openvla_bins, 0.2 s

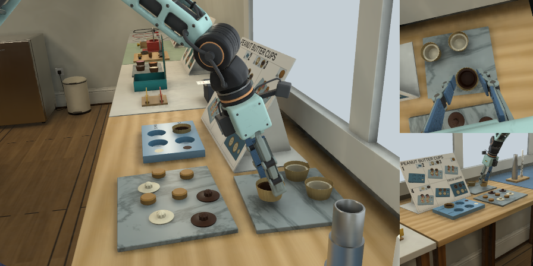R 138 87 780, 39 83 40, 23 34 -91, 55. Camera 436, -5 -93 -36

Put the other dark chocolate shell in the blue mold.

119 101 133 128 121 125 98
